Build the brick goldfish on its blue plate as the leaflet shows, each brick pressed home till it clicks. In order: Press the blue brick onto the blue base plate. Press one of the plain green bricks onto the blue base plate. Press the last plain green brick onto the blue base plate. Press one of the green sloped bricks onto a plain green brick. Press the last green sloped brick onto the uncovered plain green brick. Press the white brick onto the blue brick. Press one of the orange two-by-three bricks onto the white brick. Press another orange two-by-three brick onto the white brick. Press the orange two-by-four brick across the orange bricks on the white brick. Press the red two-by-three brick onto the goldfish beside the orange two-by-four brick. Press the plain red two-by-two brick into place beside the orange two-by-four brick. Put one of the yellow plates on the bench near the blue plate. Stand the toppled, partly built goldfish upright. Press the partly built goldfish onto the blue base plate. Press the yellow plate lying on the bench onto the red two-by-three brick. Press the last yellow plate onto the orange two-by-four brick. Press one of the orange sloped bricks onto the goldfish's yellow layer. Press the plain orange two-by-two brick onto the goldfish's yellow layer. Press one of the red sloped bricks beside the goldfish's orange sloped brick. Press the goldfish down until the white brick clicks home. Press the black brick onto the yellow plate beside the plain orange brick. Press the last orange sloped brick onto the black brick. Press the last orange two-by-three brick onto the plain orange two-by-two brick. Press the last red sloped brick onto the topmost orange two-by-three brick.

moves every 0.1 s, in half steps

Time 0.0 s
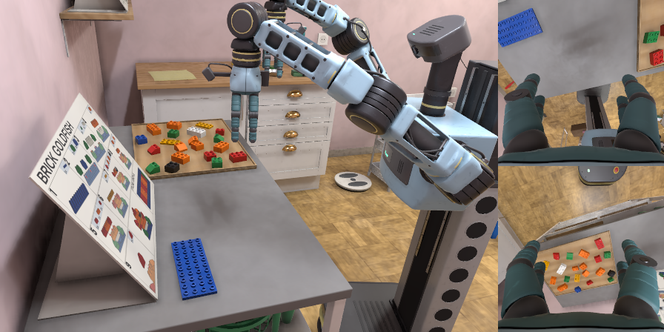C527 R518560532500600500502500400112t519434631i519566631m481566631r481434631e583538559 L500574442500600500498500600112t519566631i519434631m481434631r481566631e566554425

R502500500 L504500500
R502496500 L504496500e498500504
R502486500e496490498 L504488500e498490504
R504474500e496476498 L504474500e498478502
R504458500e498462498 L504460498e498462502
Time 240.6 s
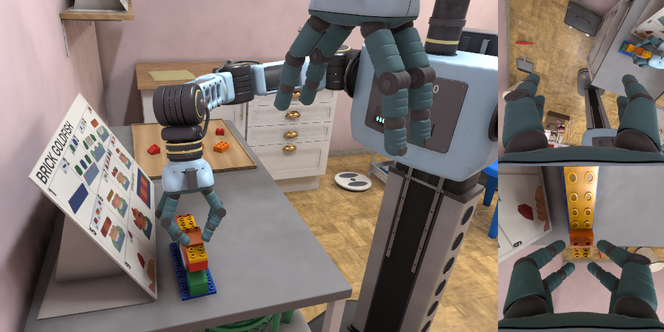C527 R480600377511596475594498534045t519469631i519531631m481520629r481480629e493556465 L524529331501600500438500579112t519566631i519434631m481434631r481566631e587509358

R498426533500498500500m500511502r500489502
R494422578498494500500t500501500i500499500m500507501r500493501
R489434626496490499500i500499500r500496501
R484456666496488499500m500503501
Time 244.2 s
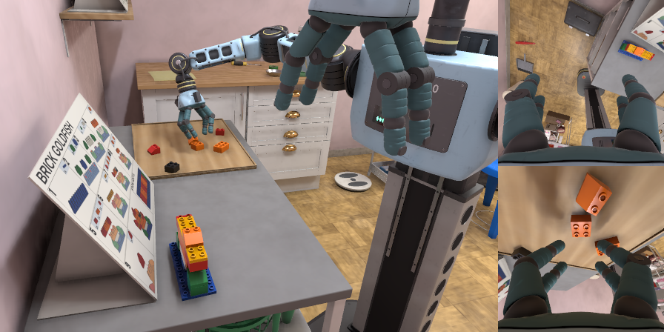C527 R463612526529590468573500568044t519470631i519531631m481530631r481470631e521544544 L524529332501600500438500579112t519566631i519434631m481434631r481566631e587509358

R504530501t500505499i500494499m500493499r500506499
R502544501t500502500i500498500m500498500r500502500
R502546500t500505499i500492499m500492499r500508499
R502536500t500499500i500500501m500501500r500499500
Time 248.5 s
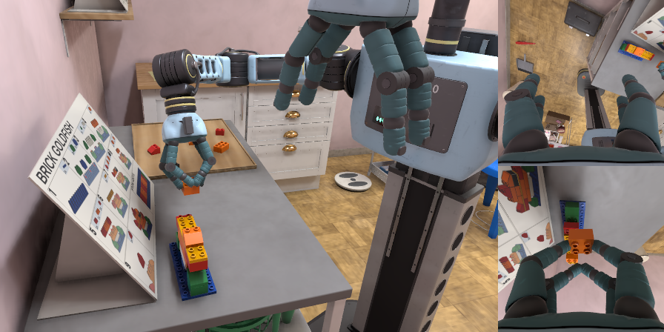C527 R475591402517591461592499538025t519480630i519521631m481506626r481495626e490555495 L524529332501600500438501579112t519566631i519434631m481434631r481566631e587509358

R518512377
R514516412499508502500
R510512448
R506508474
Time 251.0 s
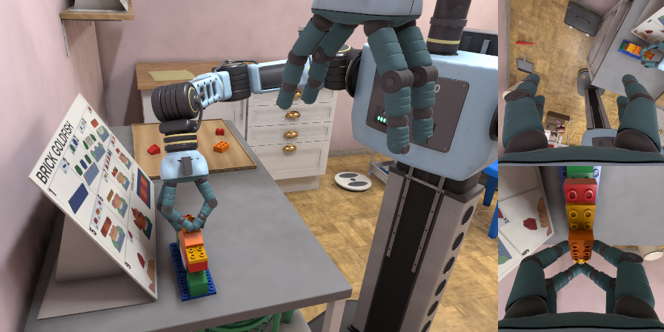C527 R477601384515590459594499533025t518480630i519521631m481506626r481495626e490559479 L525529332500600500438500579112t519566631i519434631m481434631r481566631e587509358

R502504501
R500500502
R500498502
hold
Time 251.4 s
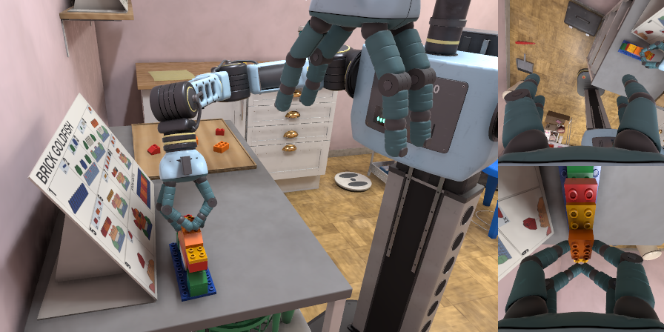C527 R477601384516590460594498534025t519480630i519521631m481506626r481495626e490559479 L524529331501600500438500579112t519566631i519434631m481434631r481566631e587509358

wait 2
R502498501t500517494i500472488m500488494r500512494
Rt500507498i500489497m500495498r500505498
Rt500499500i500501500m500501500r500499500
R502496501t500497500i500503500m500503500r500497500
R504488501t500495500i500504500m500504500r500496500
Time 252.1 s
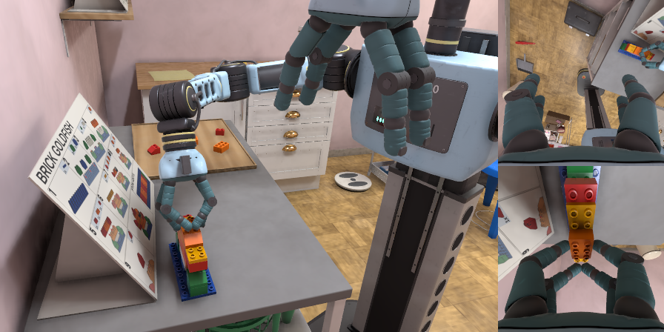C527 R477601384516590459594498534030t519478630i519523632m481508627r481493626e490559480 L524529331501600500438500579112t519566631i519434631m481434631r481566631e587509358

R503476503t500490500i500509499m500516503r500484503
R503450514500502500500i500507500m500518504r500482504
R503430532t500497501i500504500m500516504r500483504
R501426576502504501500m500510502r500489502
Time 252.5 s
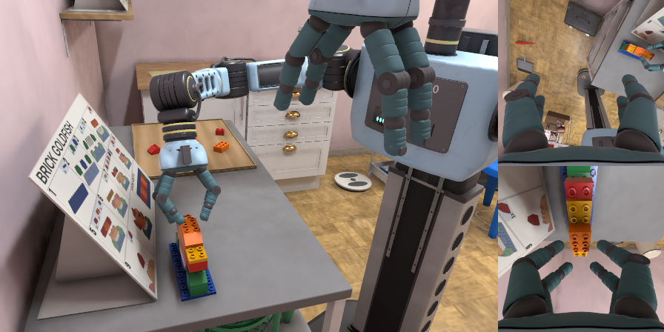C527 R477595386516590459594498533045t519469631i519530631m481524630r481477630e490557481 L524529331501600500438500579112t519566631i519434631m481434631r481566631e587509358

R504436622502506501500m500506501e501472607
R503456660504508501500r500496501e511474643
R503474680504510501500 Le494504501
R503490688506510501500
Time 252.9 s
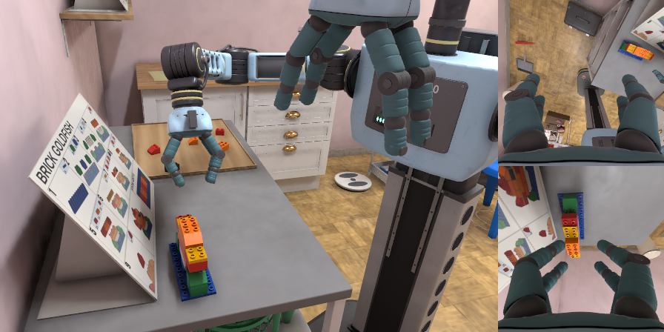C527 R477587406513590459596500529044t519470631i519531631m481529631r481471631e491553501 L524529332501600500438500579112t519566631i519434631m481434631r481566631e587509358

R504502690506510501500
R505510688506510501500
R505512688506510501500
R505516688508510498500
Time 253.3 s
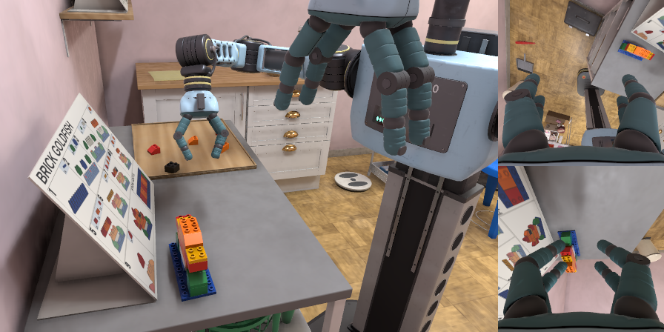C527 R477588435509591460597500524044t519470631i519531631m481529631r481470631e502550526 L524529332501600500438500579112t519566631i519434631m481434631r481566631e587509358

R506520690508510498500
R505522688508510498500
R505524688506510501500
R505526688506510501500e627464569
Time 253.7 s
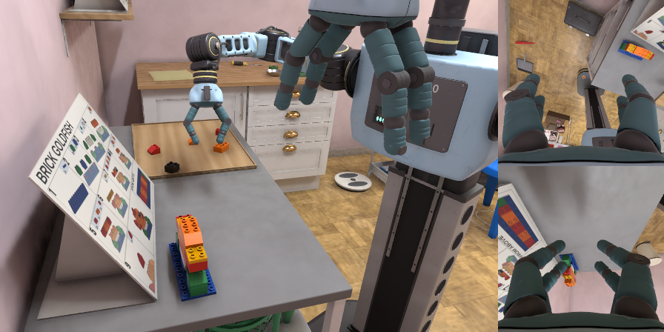C527 R477591464507592463598500518044t519470631i519531631m481529631r481470631e521544544 L524529332501600500438500579112t519566631i519434631m481434631r481566631e587509358

R503528688506510501500e622470554
R503530688506510501500e612482541
R503532688506510501500
R503534688506510501500
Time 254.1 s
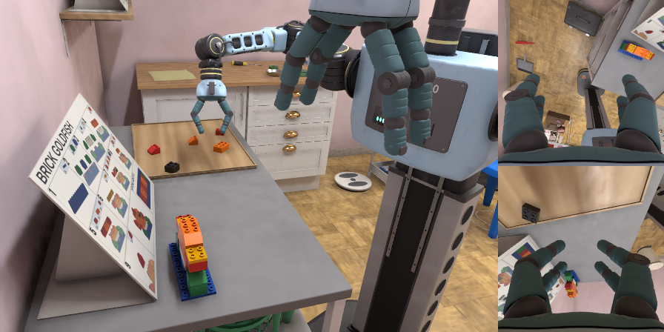C527 R477596492505593464599500513044t519470631i519531631m481529631r481470631e540540552 L524529332501600500438500579112t519566631i519434631m481434631r481566631e587509358

R505536688506510501500
R505538688506512501500e558496509
R505540688506512501500e545502506
R503542688508512500500e526510504
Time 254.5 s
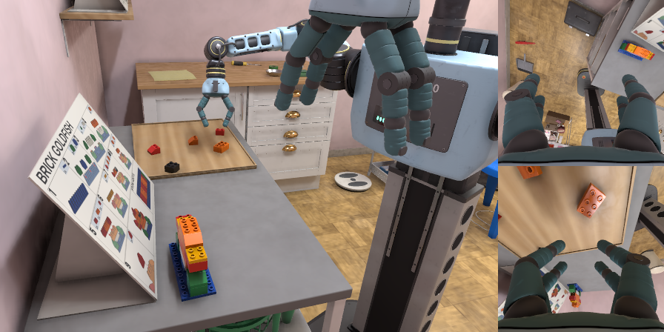C527 R477601521502594466600500507044t519470631i519531631m481529631r481470631e550539553 L524529332501600500438500579112t519566631i519434631m481434631r481566631e587509358

R504544684508510500500
R504546672508510500500
R505544651507508503500
R505540618507506503500
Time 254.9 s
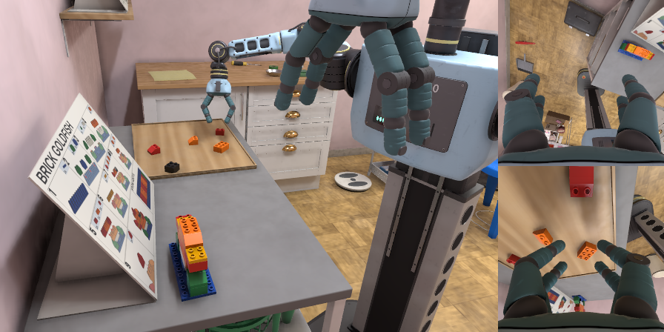C527 R477608547501595468600500501044t519470631i519531631m481529631r481470631e551541554 L524529332501600500438500579112t519566631i519434631m481434631r481566631e587509358

R506534585
R504524551
hold
hold
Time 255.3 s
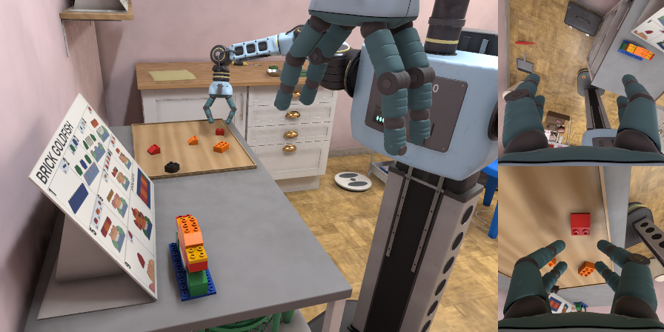C527 R477613558500595470600500500044t519470631i519531631m481529631r481470631e549542554 L524529332501600500438500579112t519566631i519434631m481434631r481566631e587509358

R503500503502502500500
hold
hold
R502516501t500501500i500499500m500499500r500502500
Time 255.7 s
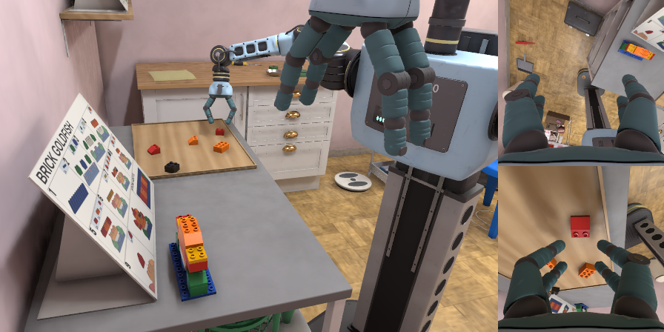C527 R477613558500596470600500499044t519470631i519531631m481529631r481470631e549542554 L524529332501600500438500579112t519566631i519434631m481434631r481566631e587509358

R503532503t500505499i500493499m500494499r500507499
R503544503t500501500i500499500m500499500r500501500
R502546501i500499500
R502536501r500498500
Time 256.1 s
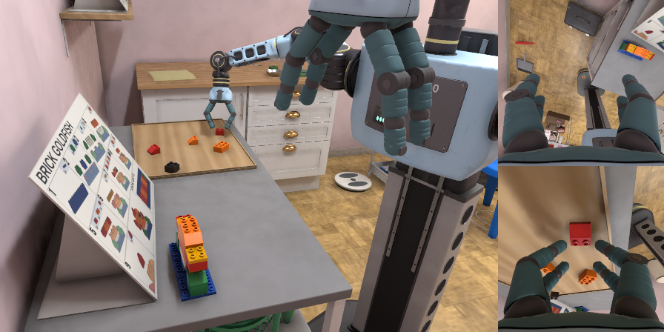C527 R477619559500595470600500499039t519472631i519528631m481527631r481473631e547544554 L524529332501600500438500579112t519566631i519434631m481434631r481566631e587509358

R502524500
hold
hold
hold
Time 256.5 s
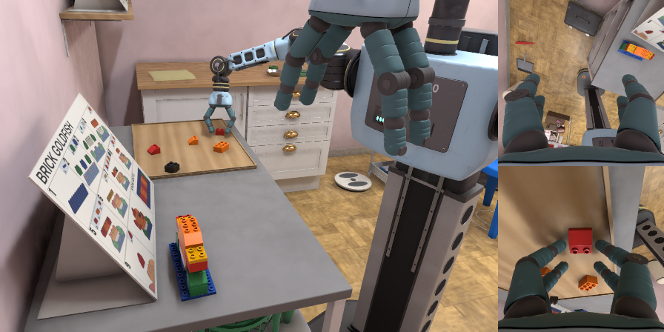C527 R477622559500596470600500499040t519472631i519528631m481528631r481472631e546544553 L524529332501600500438500579112t519566631i519434631m481434631r481566631e587509358

hold
Rt500513500i500488500m500488500r500512500
hold
Rt500506500i500495500m500495500r500506500
Rt500505497i500489496m500493497r500508497
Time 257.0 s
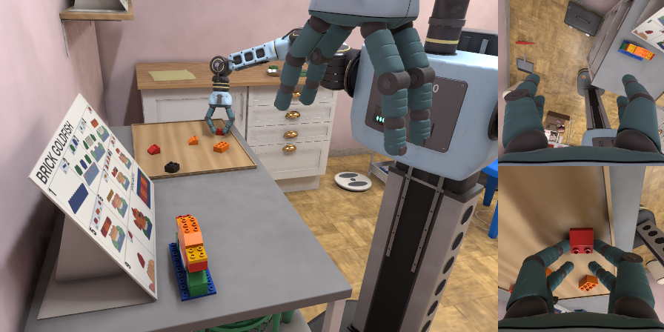C527 R477622559500596470600500499028t519479632i519523632m481519631r481481631e546544553 L524529332501600500438500579112t519566631i519434631m481434631r481566631e587509358

Rt500513494i500477490m500483492r500517492
Rt500521490i500467484m500473486r500527486
Ri500469485m500478489r500521489
Rt500522491i500467484r500515493
